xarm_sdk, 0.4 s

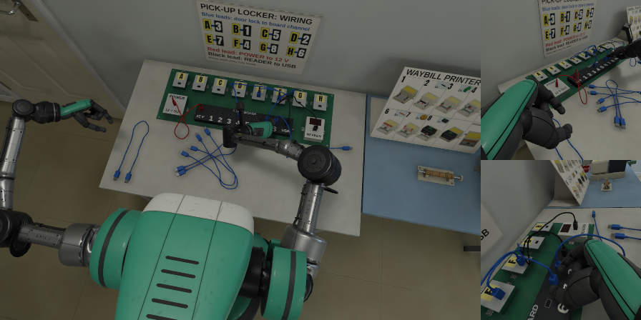R 605 -96 85, 71 0 -70, -1 -100 0, 12, tips 15 28 124, 15 67 125, 6 43 74, -10 41 66, -22 39 59. L 424 431 215, -19 -58 -79, -92 38 -5, 9, tips 15 -29 124, 15 -64 126, 7 -43 74, -10 -40 66, -21 -39 59. Base. Camera 98 -89 1061, 31 6 -95, 17 -98 0
right.set_servo_cartesian([604.7, -96.4, 85.0, -180.0, -45.6, -0.4])
right.set_gripper_position(108)
right.move_thumb(14.7, 27.8, 123.9)
right.move_index(15.3, 67.2, 124.9)
right.move_middle(6.4, 42.8, 73.5)
right.move_ring(-9.6, 40.6, 65.5)
right.move_little(-21.6, 39.0, 59.2)
left.set_servo_cartesian([423.8, 431.4, 214.7, -176.0, -37.2, -114.7])
left.set_gripper_position(81)
left.move_thumb(15.5, -29.3, 124.0)
left.move_index(15.3, -63.8, 125.6)
left.move_middle(6.5, -43.1, 74.3)
left.move_ring(-9.6, -40.1, 65.7)
left.move_little(-21.4, -39.2, 59.4)
base.move(0.0, 0.0, 0.0)

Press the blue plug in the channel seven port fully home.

right.set_servo_cartesian([614.0, -101.5, 68.7, -180.1, -45.1, -0.3])
right.set_gripper_position(112)
right.move_thumb(14.8, 27.7, 124.0)
right.move_index(15.2, 66.8, 124.8)
right.move_middle(6.3, 43.0, 73.5)
right.move_ring(-9.6, 40.1, 65.8)
right.move_little(-21.3, 39.1, 58.8)
left.set_servo_cartesian([423.9, 431.0, 214.7, -176.1, -37.2, -114.7])
left.set_gripper_position(83)
left.move_thumb(15.5, -29.0, 124.0)
left.move_index(15.9, -64.4, 125.7)
left.move_middle(6.7, -43.3, 74.0)
left.move_ring(-9.6, -40.1, 65.8)
left.move_little(-20.7, -39.1, 59.0)
